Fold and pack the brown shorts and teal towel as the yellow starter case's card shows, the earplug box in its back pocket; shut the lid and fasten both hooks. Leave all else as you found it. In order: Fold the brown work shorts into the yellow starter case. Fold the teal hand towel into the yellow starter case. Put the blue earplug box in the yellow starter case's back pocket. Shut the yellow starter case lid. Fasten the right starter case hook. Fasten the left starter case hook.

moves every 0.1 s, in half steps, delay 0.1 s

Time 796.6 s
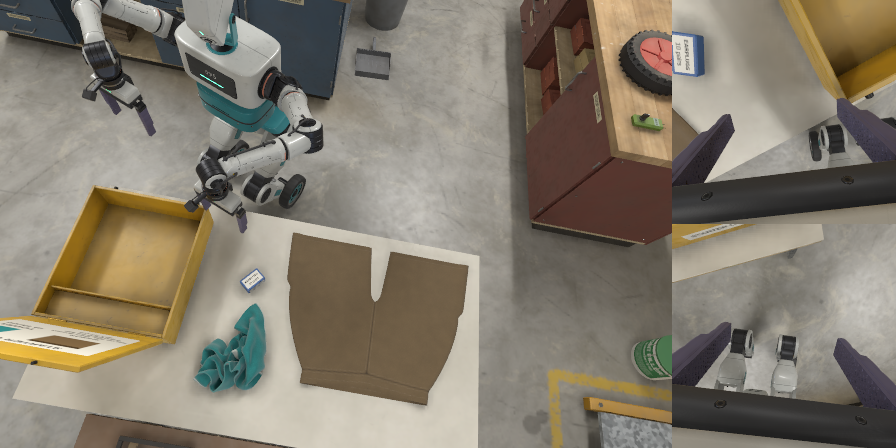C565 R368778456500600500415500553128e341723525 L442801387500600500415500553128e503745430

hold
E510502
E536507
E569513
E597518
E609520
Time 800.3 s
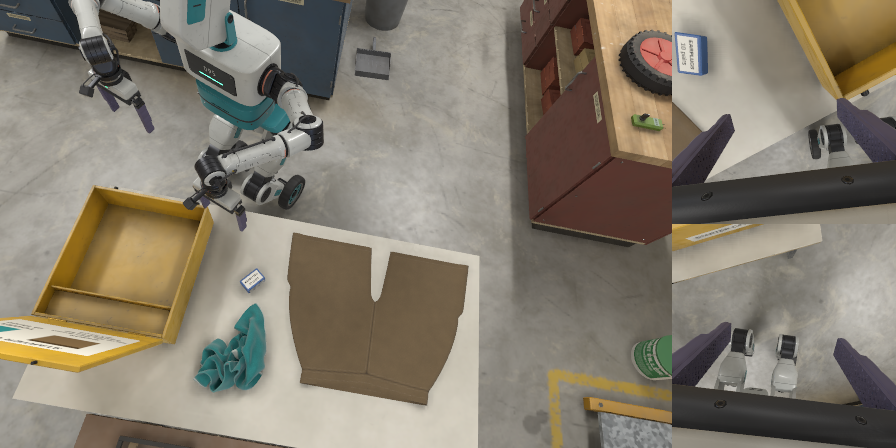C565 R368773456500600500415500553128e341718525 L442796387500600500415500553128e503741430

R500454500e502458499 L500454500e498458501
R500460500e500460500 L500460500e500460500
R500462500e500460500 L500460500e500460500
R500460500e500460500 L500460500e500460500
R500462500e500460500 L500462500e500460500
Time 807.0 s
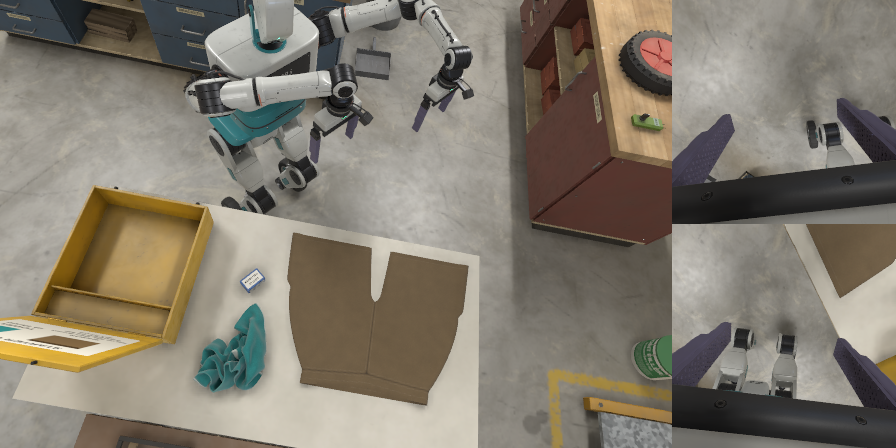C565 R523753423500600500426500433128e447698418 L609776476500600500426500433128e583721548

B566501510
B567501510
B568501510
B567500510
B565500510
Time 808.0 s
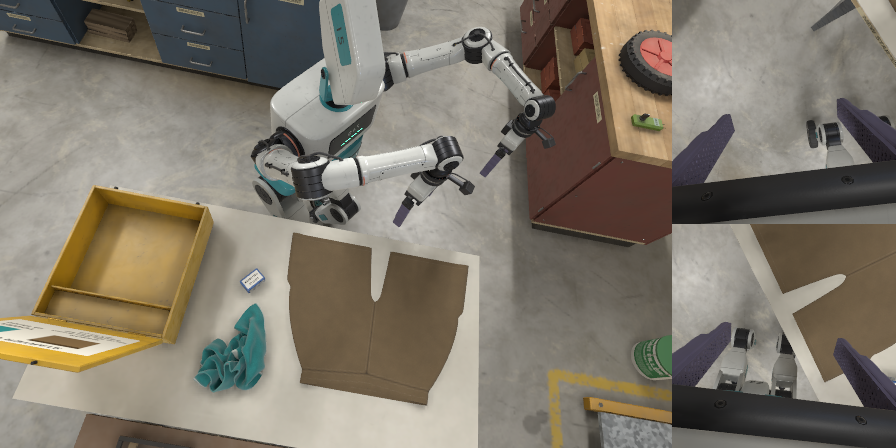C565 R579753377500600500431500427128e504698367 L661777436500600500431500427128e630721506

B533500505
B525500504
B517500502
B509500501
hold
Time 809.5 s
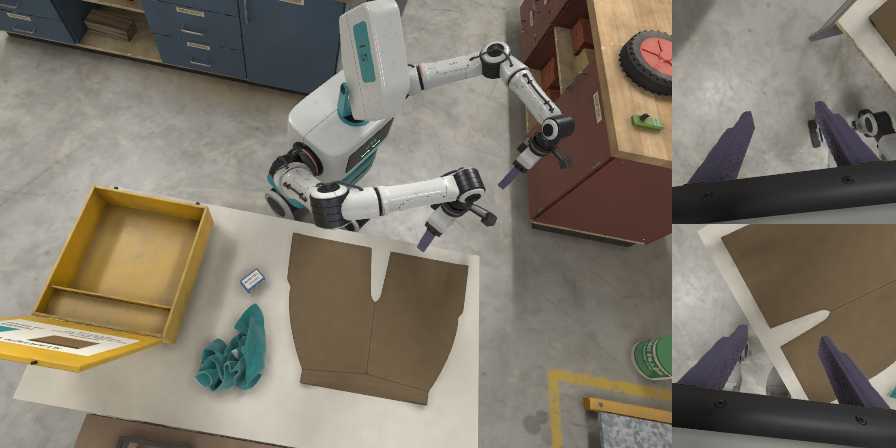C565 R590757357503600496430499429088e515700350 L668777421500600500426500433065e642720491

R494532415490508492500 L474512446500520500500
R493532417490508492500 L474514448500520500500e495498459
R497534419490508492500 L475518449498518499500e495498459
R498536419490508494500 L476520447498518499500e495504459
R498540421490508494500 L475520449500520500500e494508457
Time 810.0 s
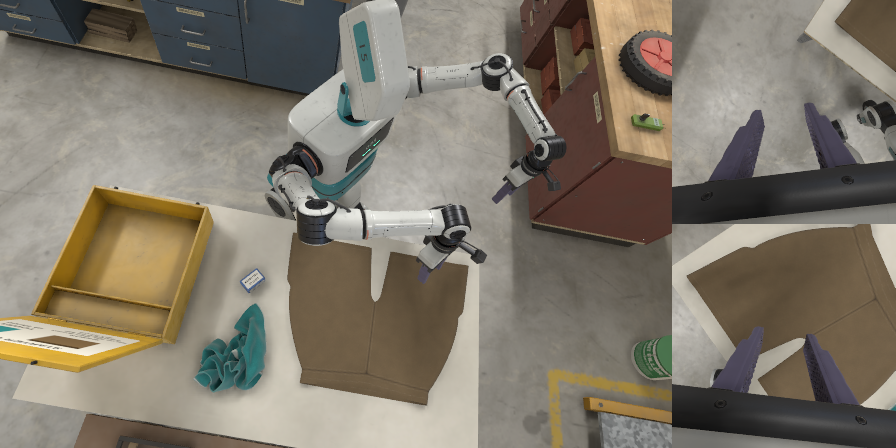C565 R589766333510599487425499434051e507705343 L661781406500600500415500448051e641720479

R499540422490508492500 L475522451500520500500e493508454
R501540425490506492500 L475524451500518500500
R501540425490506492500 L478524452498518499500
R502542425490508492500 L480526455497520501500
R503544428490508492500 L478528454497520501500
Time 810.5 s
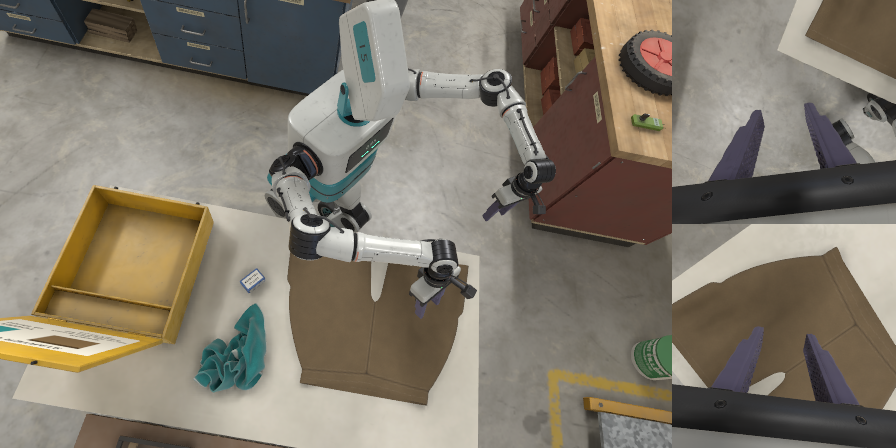C565 R589778312516596478420499440051e504712337 L655788392500600500407500464051e639723467

R503546430490508494500 L480530455500518500500
R502546432490508494500e498536480 L480528455501518498500
R504546432490508492500e498540480 L481528456498518499500
R504548432492508493500 L481532458498520499500
R507550436491506494500 L482538458500520500500
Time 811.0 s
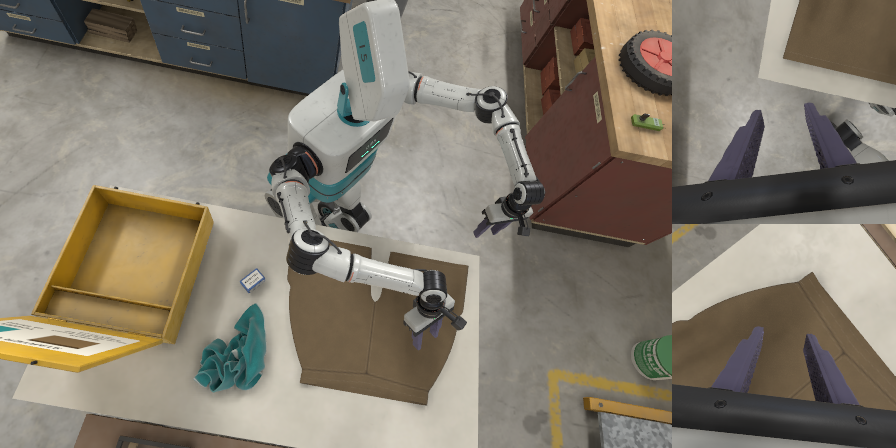C565 R590791292520593469416500446051e504721332 L649796380500600500402500482051e636728455

R510554437491506496500 L482542458500518500500e480520459
R512558438493506497500 L482548460498518499500
R513558441493506495500 L483550463498518499500
R515562441491508494500e525552491 L485556463500518500500
R516562444491508496500e528556494 L485558463500518500500
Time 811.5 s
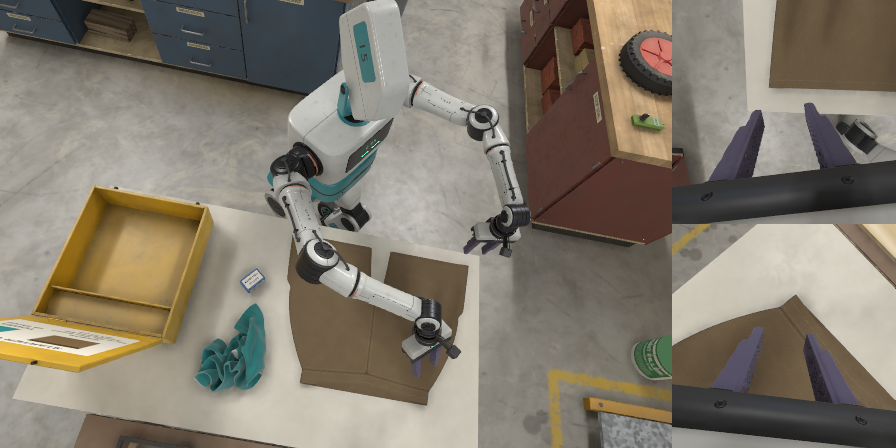C565 R593806275521590461413500451051e510731330 L644809369500600500400500501051e631736444

R516558450493506497500e535548499 L486554466498518499500
R515550459493504495500e532536502 L490546472498516499500
R512538470495504496500e524530504 L493536480500510500500
R508526480 L495524487500506500500
R505512489 L498512495
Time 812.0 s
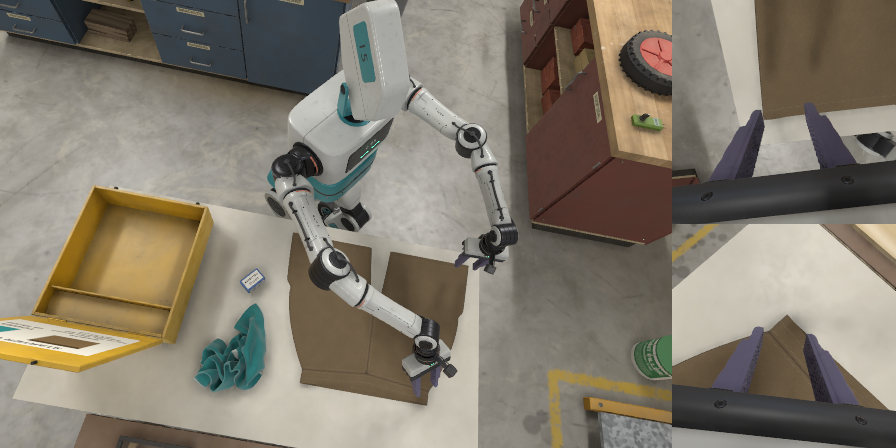C565 R597820264522587456410500456051e518743329 L641822361499600501401499514051e625745434

R503502497498500499500
hold
hold
R499504497 L500504500
R500508496 L498510499
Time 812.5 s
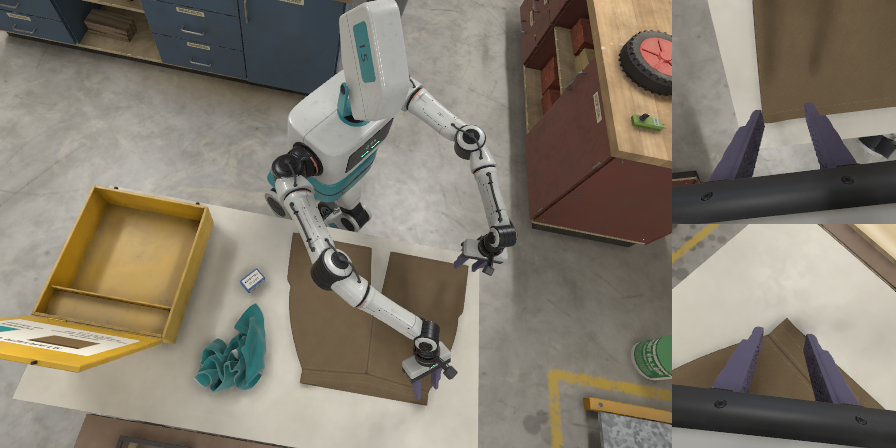C565 R597821263522587455410500456051e519745330 L641822361500600500401500515051e624747434

R502516496 L498516499501502498500
R500520494 L498520499
R501524492 L497526501
R502526490 L499528502
R502524490 L499526502
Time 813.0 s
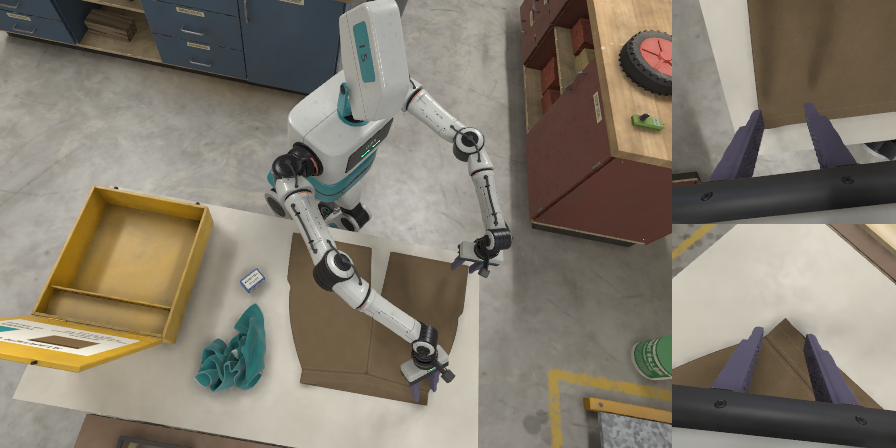C565 R597827261522587455410500456051e521748330 L640828361500600500401500516051e624749433

R499522491 L497522501
R500516494 L498516499
R500512496 L500510500
L500506500
hold
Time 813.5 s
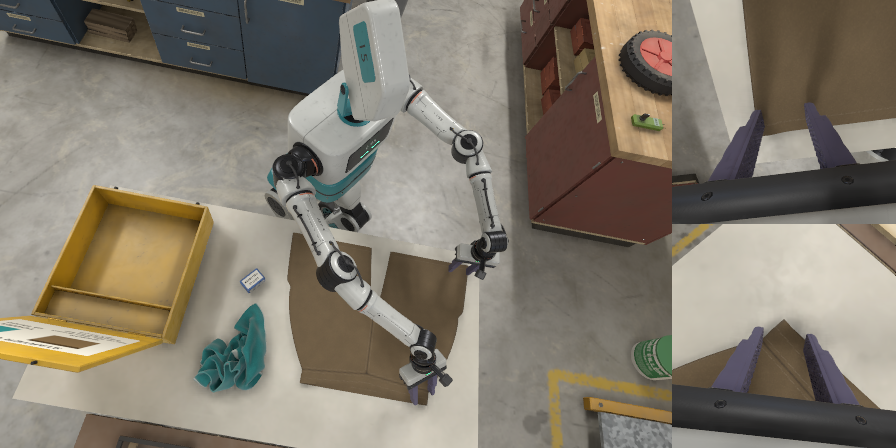C565 R597831259522587455410500456051e524753331 L640833361500600500401500516051e624752433

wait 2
R500502500
R500506500 L500504500
R500510500 L500506500
R500510500 L500506500
R502508501 L500506500
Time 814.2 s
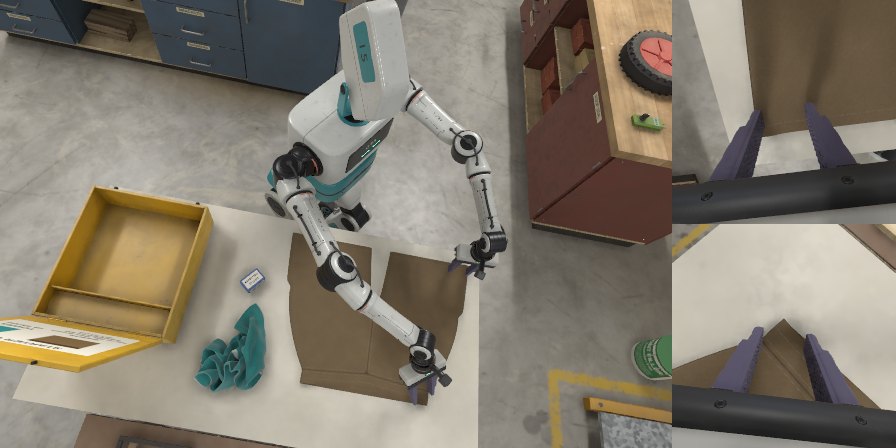C565 R597832259522587455410500456051e524754331 L640834361500600500401500516051e624753433

R502508501 L500506500
R500510500 L500506500
R500510500 L500508500
R500512500 L500508500
hold
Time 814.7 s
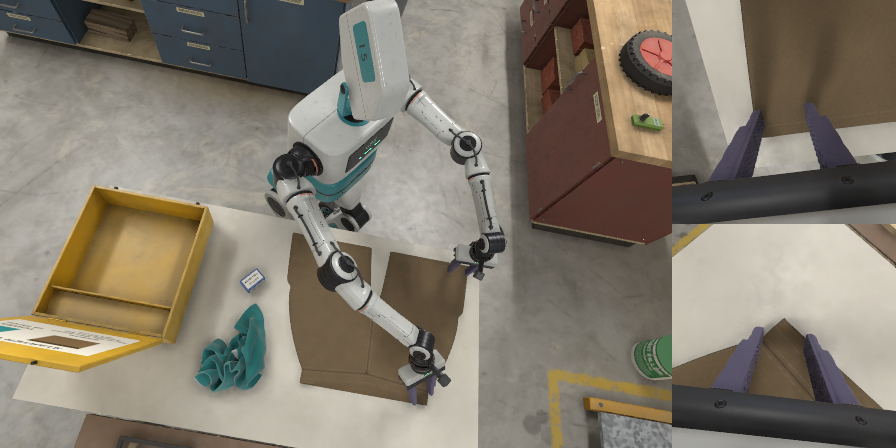C565 R597834259522586455410500456051e524755331 L640835361500600500401500516051e624754433

L501504498
L501506498
hold
L500506500
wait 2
R500512500500500500490 L501506498500500500490
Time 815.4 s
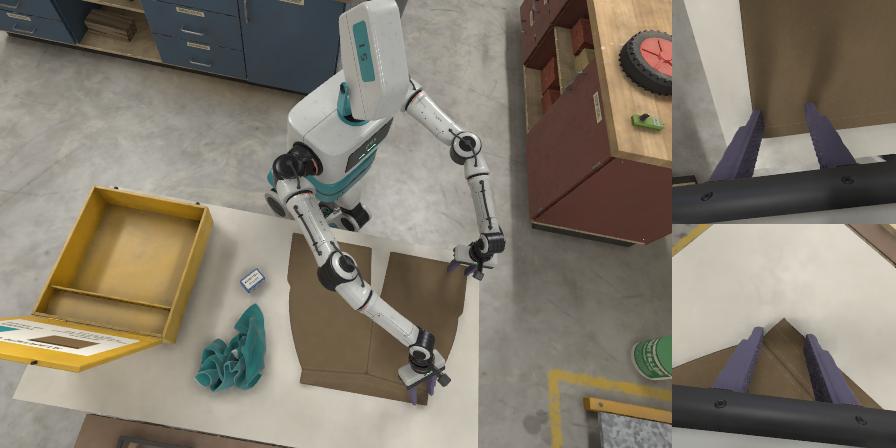C565 R597834259522586455410500456051e525755332 L640836361500600500401500516051e624754433

R500512500500500500490 L501508498500500500490
R500510500503500499490 L500508500500500500490
R500510500503500499490
R500512500502500501490 L503506499501500498490
R500512500502500501490 L503506499501500498490
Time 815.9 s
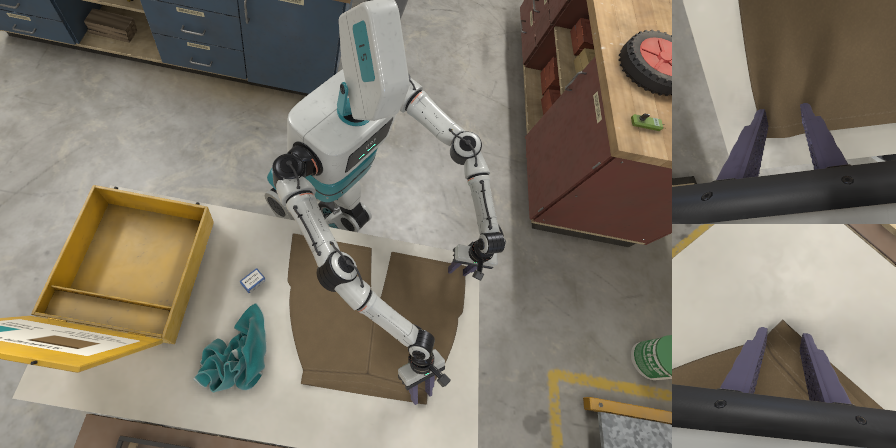C565 R597834259522586455410500457041e524755331 L640836361500600500401500516042e624754433

R499512502500500500490 L503508499500500500490
L503508499500500500490
R500512500502500501490 L504506502500500500490
R500512500502500501490 L504508502501500498490
R500512500502498501490 L504508502501500498490
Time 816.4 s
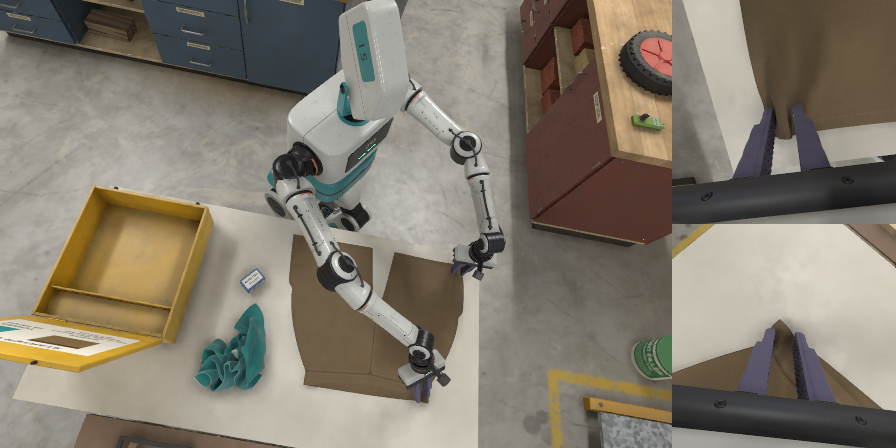C565 R598834259522586454410500457023e524755331 L640836361500600499401500516020e624754433

R498512499502498501490 L502508501501500498490
R498510499502500501493 L504508502502500501493
R498512499502502501493 L504508502502500501493
L504508502501500498494
R496512498499500502500 L504508502501500498494
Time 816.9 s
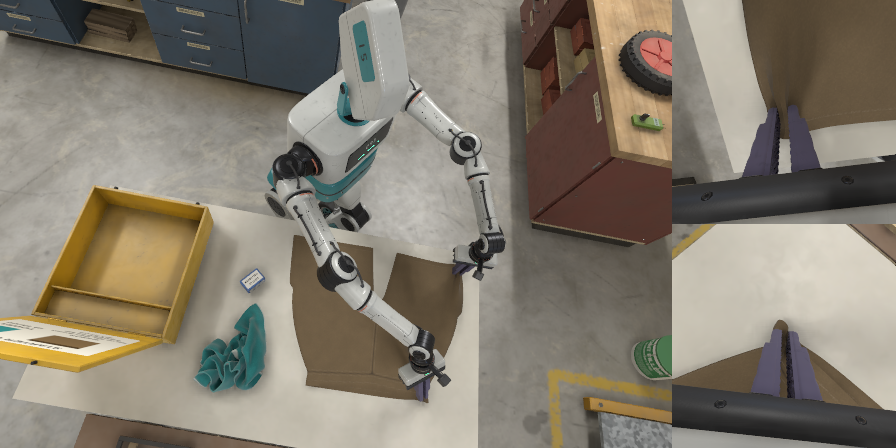C565 R598834259523586455410501456007e524755331 L639836361500600499401500516011e624754433

L504510502503500499494
hold
L504508502
L504508502500500500500
hold
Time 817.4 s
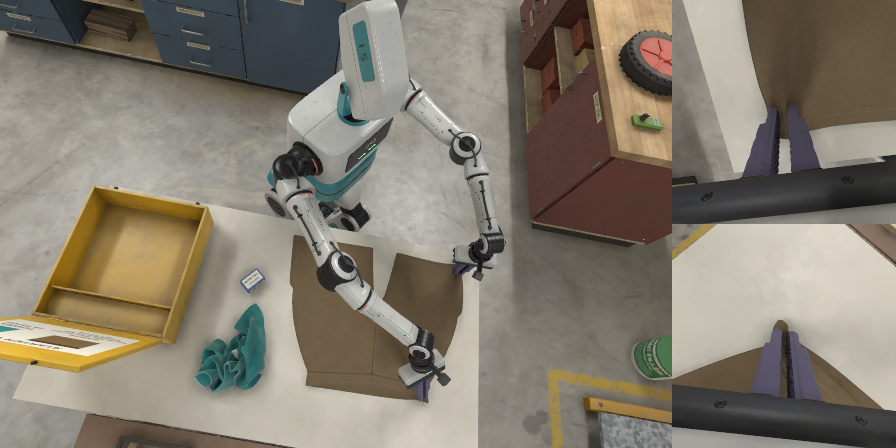C565 R598834259523586454410500456007e524755331 L639836361500600500401500516011e624754433

hold
hold
R496514498
hold
R496512498
hold
hold
L504506502
hold
L504508502
hold
hold
hold
hold
hold
hold
R496514498
hold
R496512498
hold
hold
hold
hold
hold
L504506502
hold
L504508502
hold
hold
hold
R496514498
hold
hold
R496512498
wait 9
R496508498 L501500503
R496504498502502501500 L501490503
R494494498500506500500 L501478503
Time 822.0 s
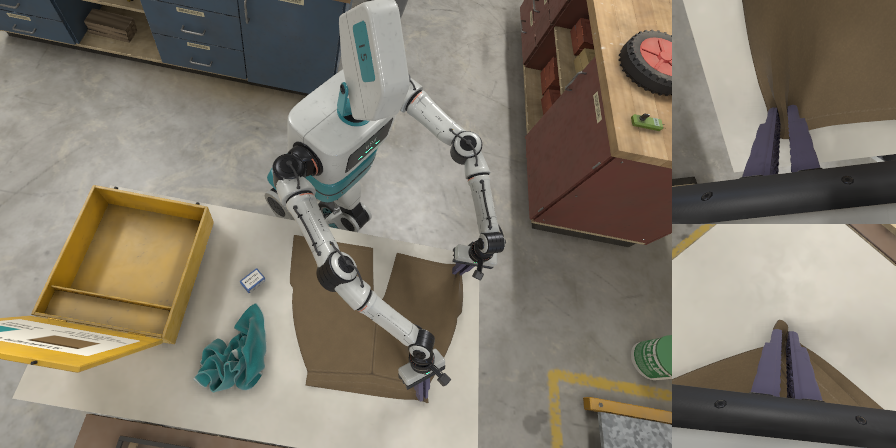C565 R598834259522586455410501456007e524755331 L639835361500600499401500516011e625754433

R493484497500508500500 L498468504
R493476497499508497500 L492460503502498501500
R492474499499508497495 L488456502
R490474498499508497500 L487456501
R491474501499508497500 L486458503
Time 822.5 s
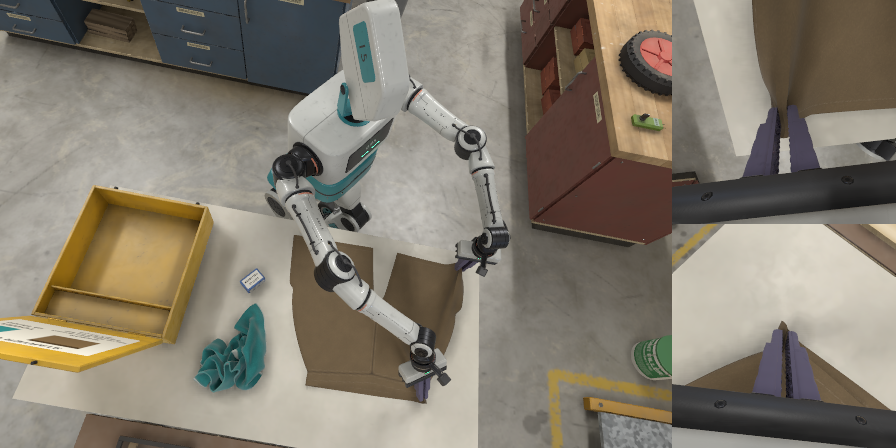C565 R596829259521586453407502463006e522751330 L638825361500600500401500515011e626749435

R488474502499508497500 L483458504
R487476501501508498500 L479460504e500468504
R485476500501508498500 L474460505
R482476501499508497500 L472462506
R482478501499508497500 L469464507
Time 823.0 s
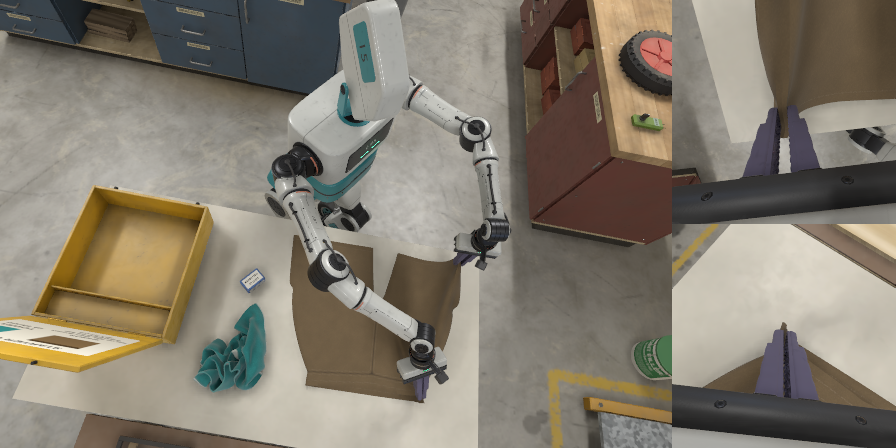C565 R593822259519585451405504470003e518745329 L632814362500600500401500515011e627741437

R481480503500508496500 L467466506
R480482502499508497500 L468468504
R480482502499508497500 L467470506
R480482502501508498500e474498494 L465470507
R480480502501506498500 L463472506
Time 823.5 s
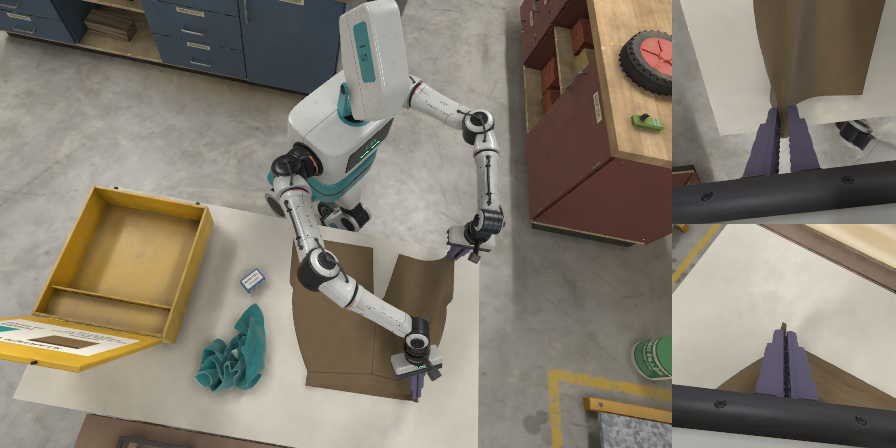C565 R587816260518584449403507477003e511740328 L623805364500600500401500515011e627735439

R478484502499506497500 L461474506
R478484502499508497500 L460476508
R477488504501508498500 L460478508
R475488503499508497500 L460480508e490478498
R474488505499506497500 L458480507
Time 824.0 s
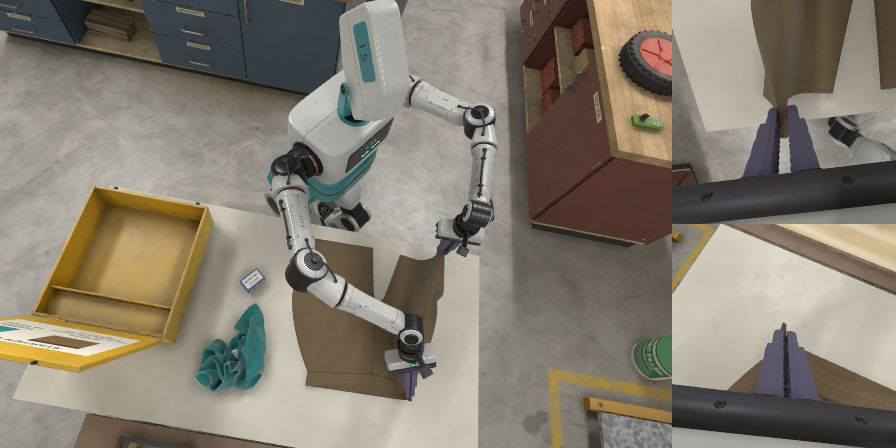C565 R581812261517584448402510484003e504738326 L612798366500600500401500515011e626730439

R474488505501506498500 L457480506
R475490503501508498500 L456482508
R475490503501506498500 L456484508
R475490503500506496500 L456486508
R474492505499508497500 L456488508
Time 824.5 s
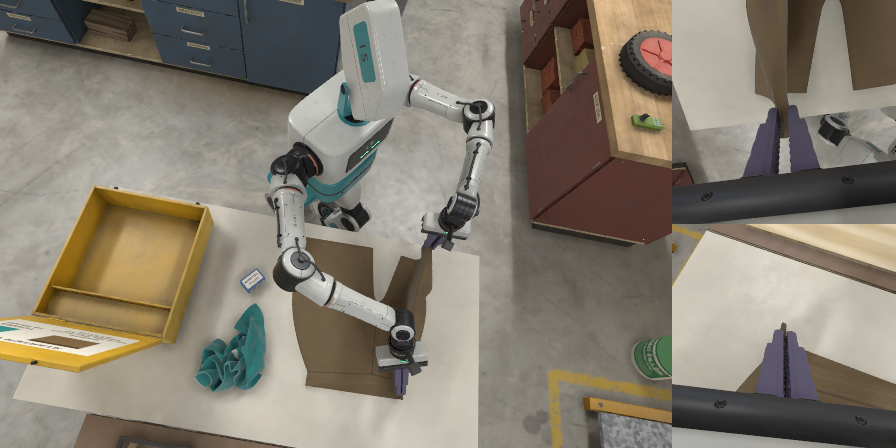C565 R574808262516583447401512490003e496736326 L600793367500600500401500515011e623725439

R472494504501508498500 L456490508
R474494505501506498500 L456490508e483484493
R472496504501506498500 L454492507
R472496504501506498500 L454492507
R473496502501506498500e472510499 L456494508
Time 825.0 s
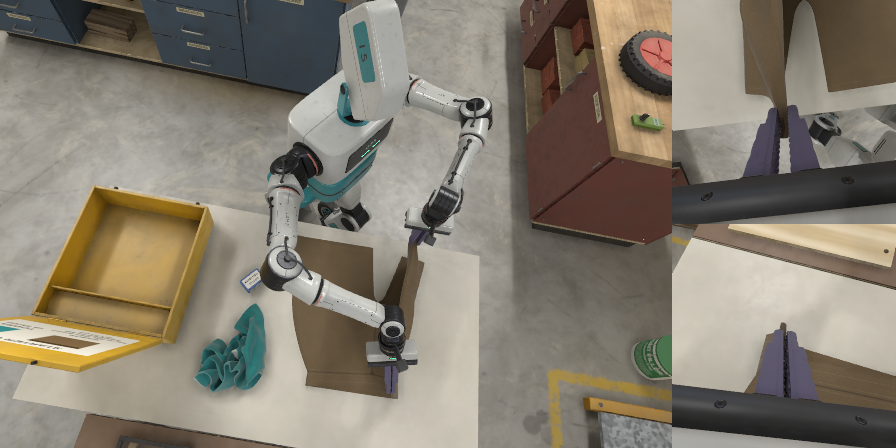C565 R566807263514583446401515496003e489735326 L587790369500600500401500515011e619721438

R472496504499506497500e470514499 L456494508
R472498504499508497500 L454494507
R474498505501508498500 L453496509
R475498503501506498500 L454500507
R472500504501506498500 L454500507
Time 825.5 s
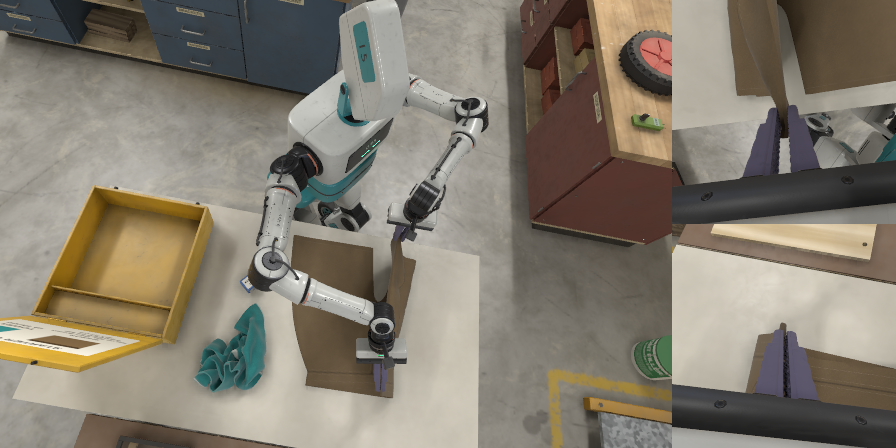C565 R559806264513582445401517502003e481737326 L574789372500600500401500515011e615719435

R472502504501506498500 L454502507e476488490
R472502504499506497500 L456502508e476490490
R472502504499506497500 L455504510
R475502503501506498500 L454504507
R477502504501506498500 L458504507
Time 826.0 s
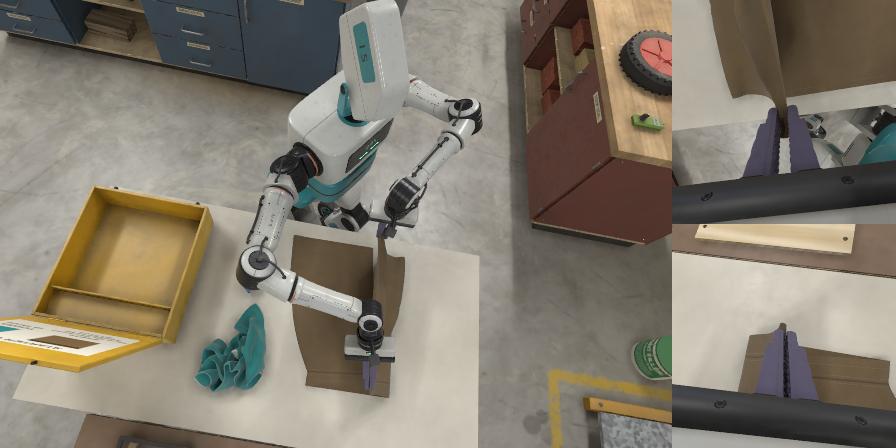C565 R551806265512582444402519508003e474739327 L562790374500600500401500515011e609717432

R478504502501506498500 L465506505
R484504502 L474504505
R488502502500504500500 L481502503
L490502503
hold
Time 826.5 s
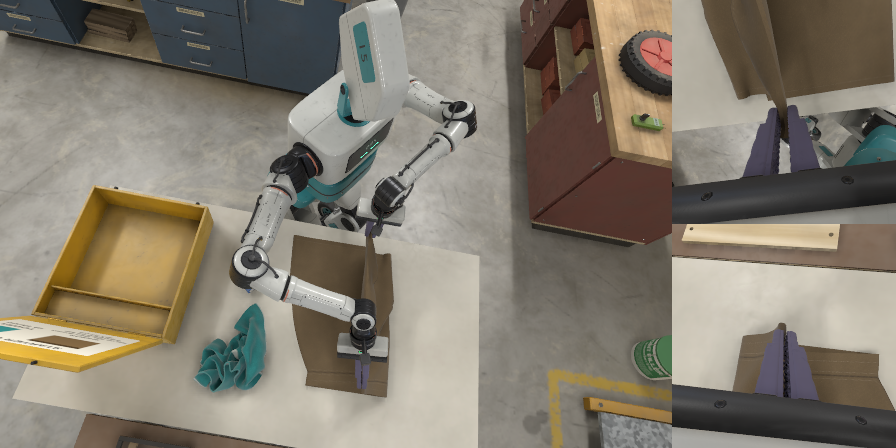C565 R547807266510582444403520512003e470740328 L554791375500600500401500515011e605717430

hold
hold
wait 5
R504500500 L502500501 B499500499
B499500497
R504500500500498500500 L502500501 B500500496
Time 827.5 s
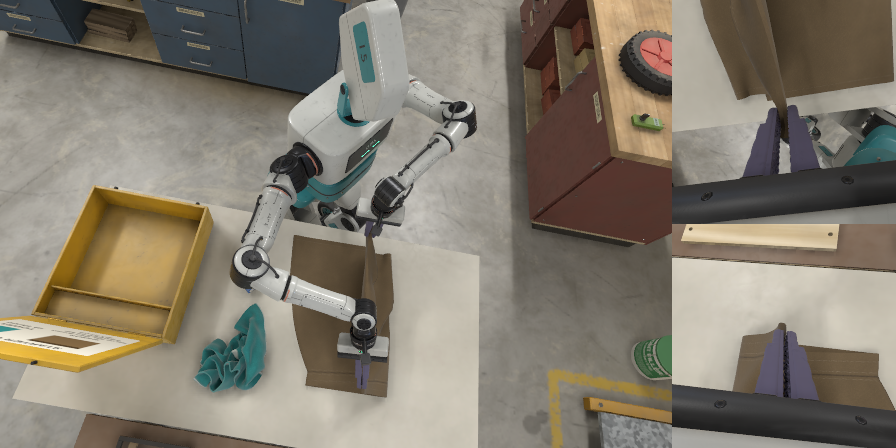C565 R547807266510582444403520512003e470740328 L554791375500600500401500516011e604717430

R506500500 L504500501500498500500 B501500495
R511500500 L506500502 B500500494
R513500501498498499500 L506498502500498500500 B500500492
R514500501 L505498504 B500500490
R518500503500498500500 L507500505500498500500 B500500489
